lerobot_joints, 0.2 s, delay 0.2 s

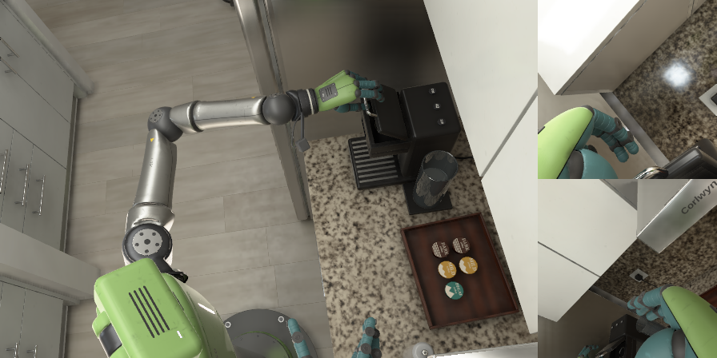R joints 104 58 -32 137 83 -82 153, 344 -114 1480, 38 93 -6, 90 -38 -21, 96, tips 15 -12 123, 21 106 124, 4 106 125, -13 107 122, -28 104 102. L joints 69 69 -53 107 37 -31 43, 661 323 1266, 77 -12 -62, -60 19 -78, 30, tips 16 -20 124, 24 -66 125, 7 -65 125, -10 -40 63, -22 -40 56. Camera 327 -192 2213, 3 42 -91, 91 -39 -15
{"right_j1.pos": 104.1, "right_j2.pos": 57.7, "right_j3.pos": -32.3, "right_j4.pos": 136.9, "right_j5.pos": 82.9, "right_j6.pos": -82.0, "right_j7.pos": 152.5, "right_grip.pos": 100, "right_thumb_x.pos": 14.9, "right_thumb_y.pos": -12.0, "right_thumb_z.pos": 123.1, "right_index_x.pos": 21.1, "right_index_y.pos": 105.6, "right_index_z.pos": 124.2, "right_middle_x.pos": 3.9, "right_middle_y.pos": 106.3, "right_middle_z.pos": 125.3, "right_ring_x.pos": -12.6, "right_ring_y.pos": 106.7, "right_ring_z.pos": 121.6, "right_little_x.pos": -28.2, "right_little_y.pos": 104.3, "right_little_z.pos": 102.2, "left_j1.pos": 69.3, "left_j2.pos": 69.1, "left_j3.pos": -53.1, "left_j4.pos": 107.4, "left_j5.pos": 37.0, "left_j6.pos": -31.1, "left_j7.pos": 43.1, "left_grip.pos": 32, "left_thumb_x.pos": 15.5, "left_thumb_y.pos": -20.0, "left_thumb_z.pos": 124.3, "left_index_x.pos": 23.8, "left_index_y.pos": -65.9, "left_index_z.pos": 125.4, "left_middle_x.pos": 6.9, "left_middle_y.pos": -64.8, "left_middle_z.pos": 124.7, "left_ring_x.pos": -9.9, "left_ring_y.pos": -40.2, "left_ring_z.pos": 62.9, "left_little_x.pos": -21.9, "left_little_y.pos": -39.6, "left_little_z.pos": 56.0}

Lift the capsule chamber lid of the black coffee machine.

{"right_j1.pos": 104.1, "right_j2.pos": 57.8, "right_j3.pos": -32.3, "right_j4.pos": 136.9, "right_j5.pos": 83.0, "right_j6.pos": -82.0, "right_j7.pos": 152.5, "right_grip.pos": 100, "right_thumb_x.pos": 14.9, "right_thumb_y.pos": -12.0, "right_thumb_z.pos": 123.1, "right_index_x.pos": 21.1, "right_index_y.pos": 105.6, "right_index_z.pos": 124.3, "right_middle_x.pos": 3.9, "right_middle_y.pos": 106.3, "right_middle_z.pos": 125.3, "right_ring_x.pos": -12.6, "right_ring_y.pos": 106.7, "right_ring_z.pos": 121.6, "right_little_x.pos": -28.2, "right_little_y.pos": 104.3, "right_little_z.pos": 102.2, "left_j1.pos": 85.0, "left_j2.pos": 57.9, "left_j3.pos": -58.5, "left_j4.pos": 92.4, "left_j5.pos": 59.1, "left_j6.pos": -43.3, "left_j7.pos": 22.3, "left_grip.pos": 20, "left_thumb_x.pos": 14.3, "left_thumb_y.pos": -23.1, "left_thumb_z.pos": 123.7, "left_index_x.pos": 23.9, "left_index_y.pos": -66.1, "left_index_z.pos": 125.4, "left_middle_x.pos": 6.0, "left_middle_y.pos": -66.0, "left_middle_z.pos": 125.1, "left_ring_x.pos": -9.8, "left_ring_y.pos": -40.7, "left_ring_z.pos": 65.3, "left_little_x.pos": -21.9, "left_little_y.pos": -39.8, "left_little_z.pos": 58.3}
